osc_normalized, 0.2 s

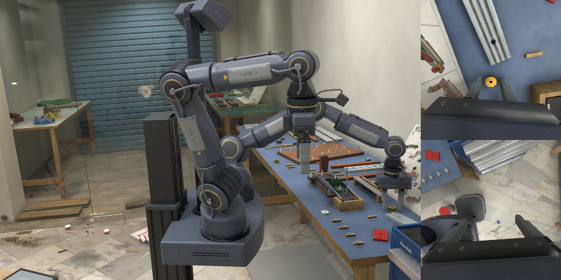R 289 -370 1213, 0 0 -100, 0 -100 0, 110. L 638 139 879, 0 0 -100, -100 2 0, 41. Base. Camera 228 -1295 1499, -16 96 -24, 99 15 -6

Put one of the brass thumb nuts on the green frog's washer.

[0.000, 0.000, 0.000, 0.000, 0.000, 0.000, -1.00, 0.000, 0.000, 0.000, 0.000, 0.000, 0.000, 0.99, 0.000, 0.000, 0.000]
